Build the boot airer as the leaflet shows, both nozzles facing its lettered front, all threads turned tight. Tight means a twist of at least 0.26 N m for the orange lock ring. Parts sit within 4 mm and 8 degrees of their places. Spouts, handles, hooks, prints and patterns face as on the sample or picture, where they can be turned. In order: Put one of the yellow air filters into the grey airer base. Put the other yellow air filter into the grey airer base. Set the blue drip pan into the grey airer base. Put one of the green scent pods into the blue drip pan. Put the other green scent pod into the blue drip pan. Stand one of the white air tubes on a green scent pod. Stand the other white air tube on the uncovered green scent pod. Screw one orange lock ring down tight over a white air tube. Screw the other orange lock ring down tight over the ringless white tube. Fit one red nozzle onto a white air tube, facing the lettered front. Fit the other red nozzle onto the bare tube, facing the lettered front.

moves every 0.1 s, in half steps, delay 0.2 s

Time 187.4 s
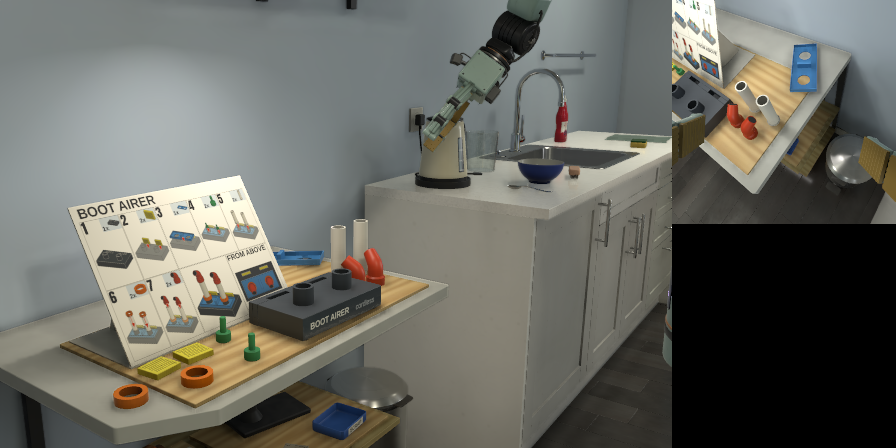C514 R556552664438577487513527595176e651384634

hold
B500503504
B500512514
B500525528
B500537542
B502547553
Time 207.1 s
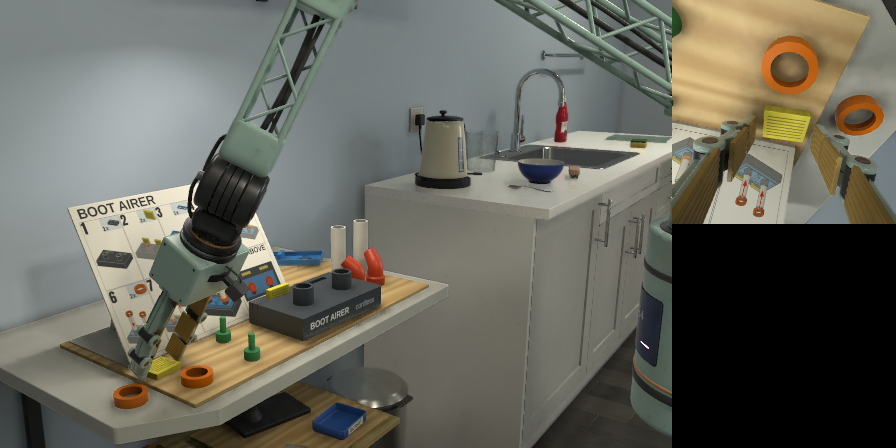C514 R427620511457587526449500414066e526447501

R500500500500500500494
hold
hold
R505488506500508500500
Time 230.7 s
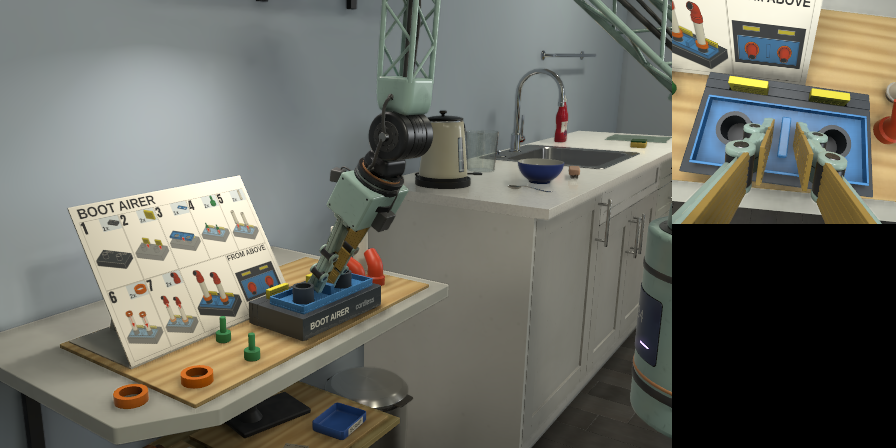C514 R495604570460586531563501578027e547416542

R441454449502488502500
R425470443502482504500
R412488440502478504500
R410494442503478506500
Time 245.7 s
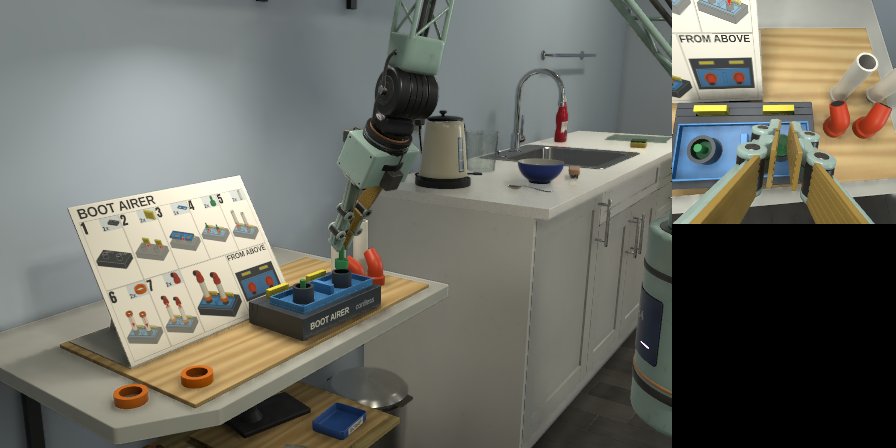C514 R503589582467586538575500566010e563402545

R498508500
R500510500
R500510500498500500500
R500510500
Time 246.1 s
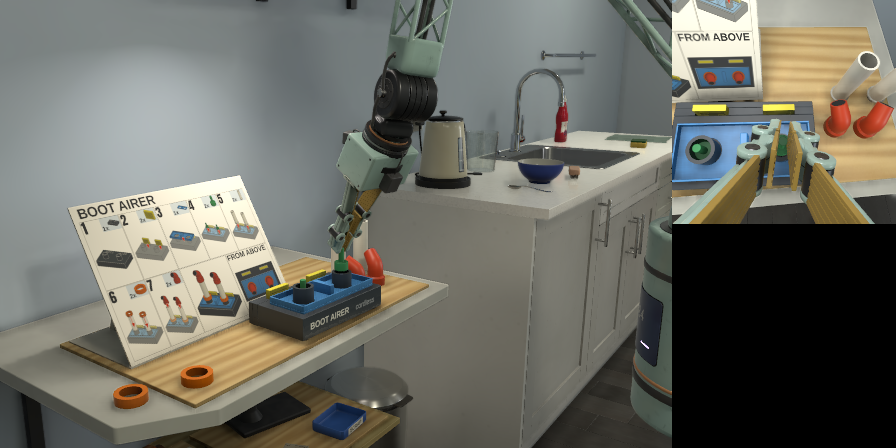C514 R503590582467586538575500566010e562403545

R500510500
R500512498
R500512500
R500512500
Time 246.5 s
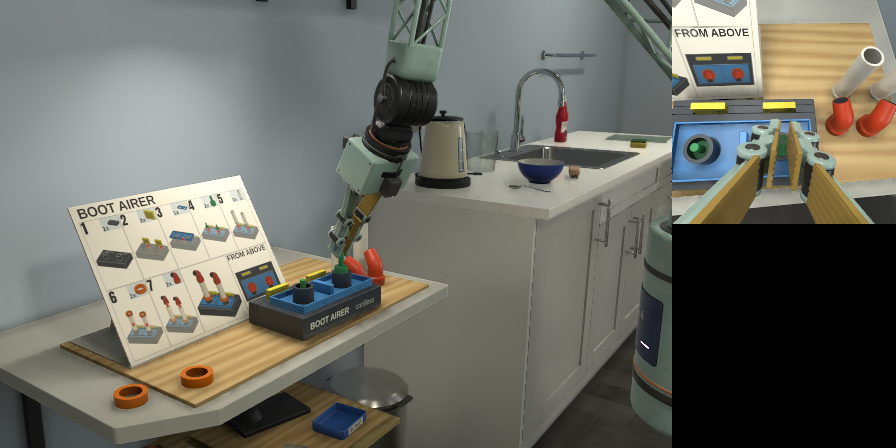C514 R503593582467587537575500566010e560405546

R500512500
R500510498
R500510500
R502512500
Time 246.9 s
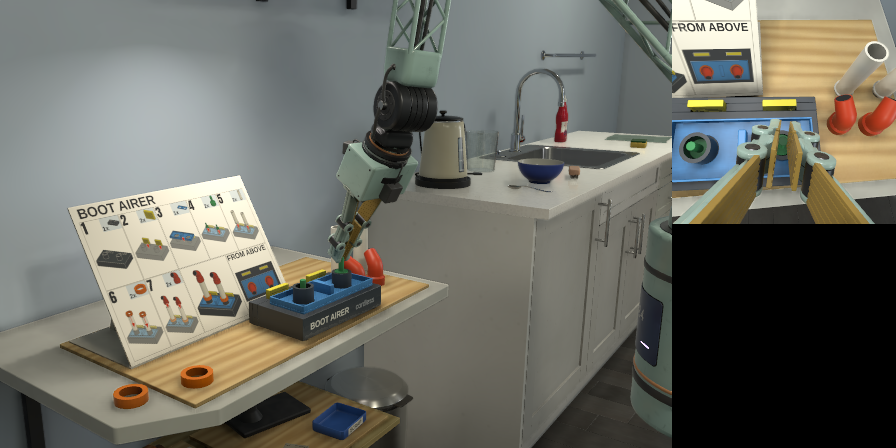C514 R503595582467587537575500566010e558407546

R500512500
R500510500
R500510500
R500512500
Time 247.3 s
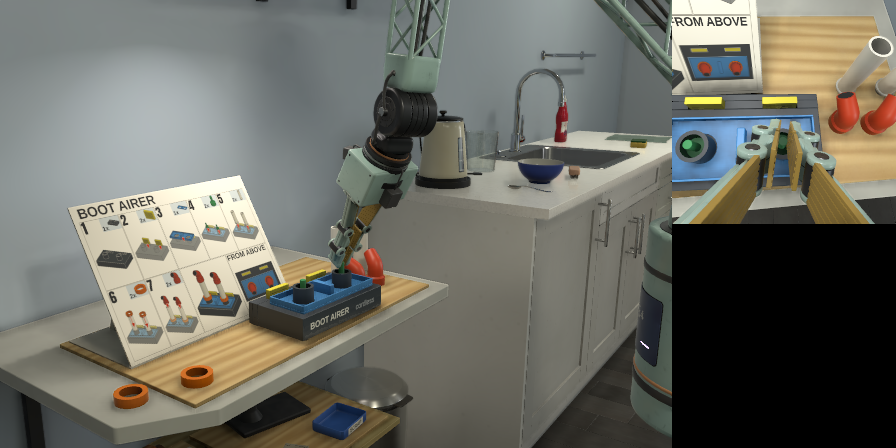C514 R503598582467587537575500566010e556409546

R500510500
R500506500
R500500500
hold
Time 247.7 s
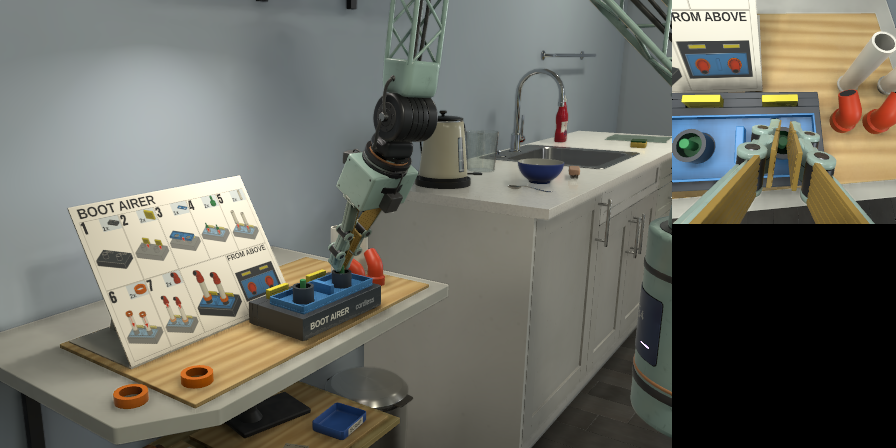C514 R503600582467587537575500566010e554410547

hold
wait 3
R500500500500500500516
hold
hold
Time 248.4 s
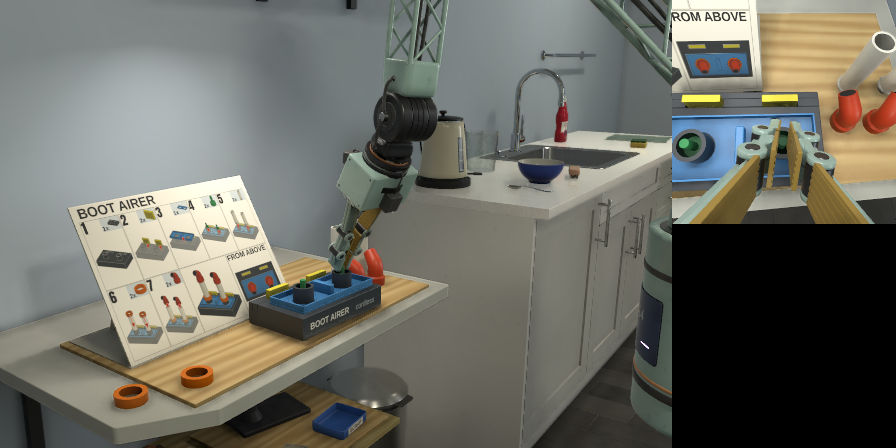C514 R503600582467587537575500566010e554410547

hold
hold
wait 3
R504476496
R508452497500502500500
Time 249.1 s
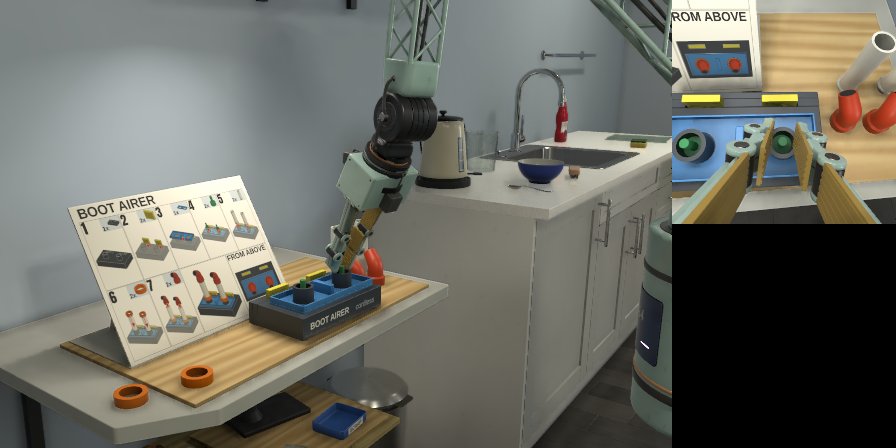C514 R503600582467587537575500566026e554410547

R510436519500508500500
R504438546500518498534
R502446568500526498500
R501456578502532500500
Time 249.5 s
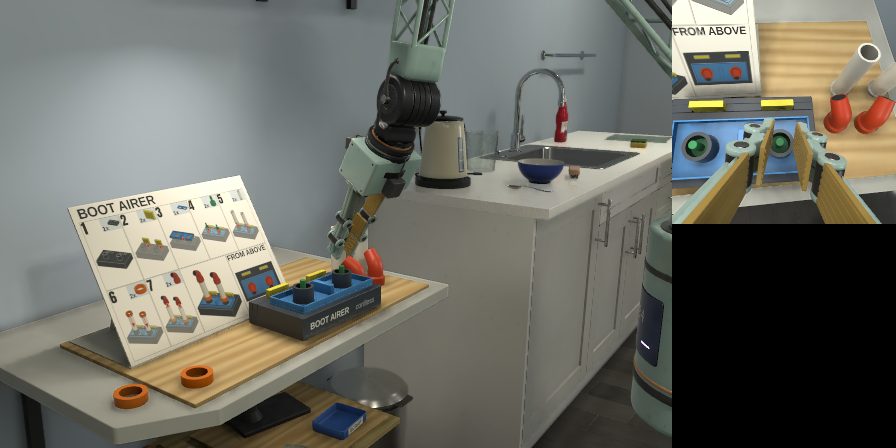C514 R504591583467586538577501564026e562403546

R496468593502534500500
R497478597502536500500
R497494597502536500500
R494512589504532500500
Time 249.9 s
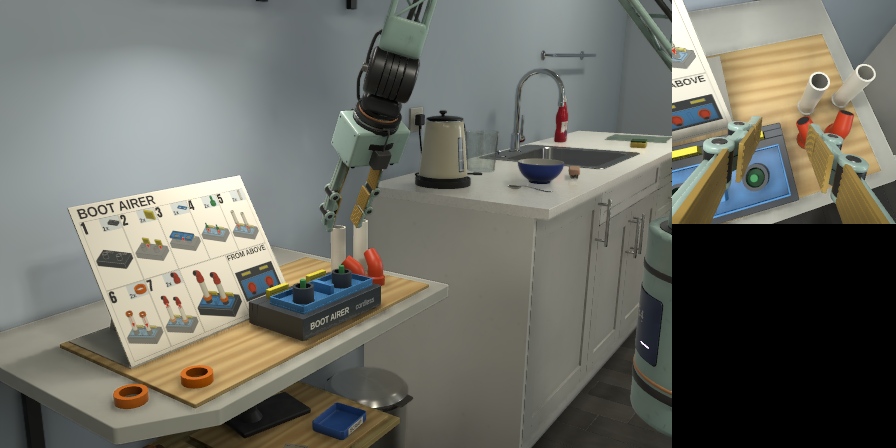C514 R504581600477587543589501546060e569399552

R494524567504522500500
R495530539504510500500
R497520516
hold
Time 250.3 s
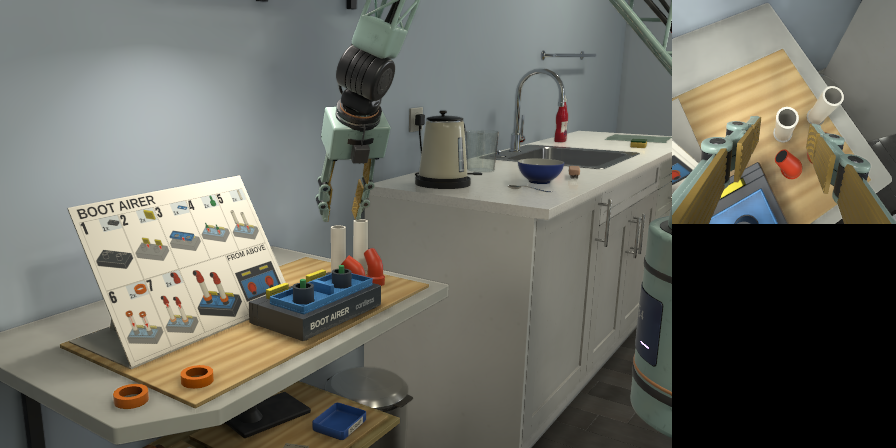C514 R503582618487587547597500525060e566403561

hold
R500500500502500500500
hold
R500506502500502500492
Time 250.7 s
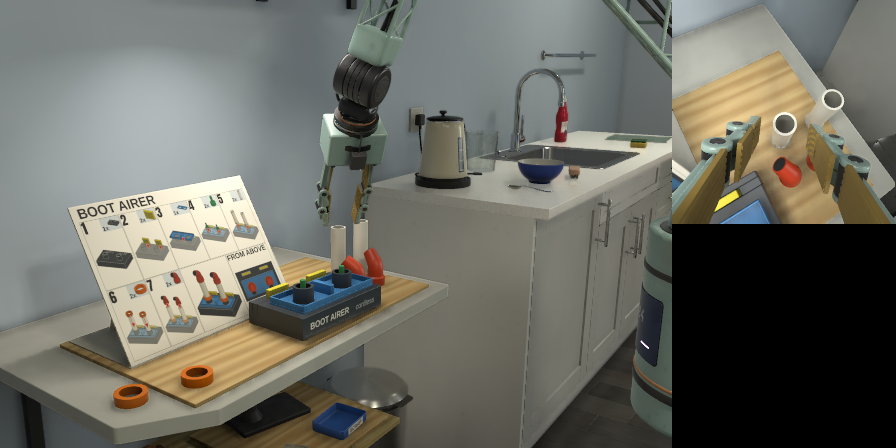C514 R503585620488587548597500524060e563406562

R500516504
R499530508
R497542512
R495552514
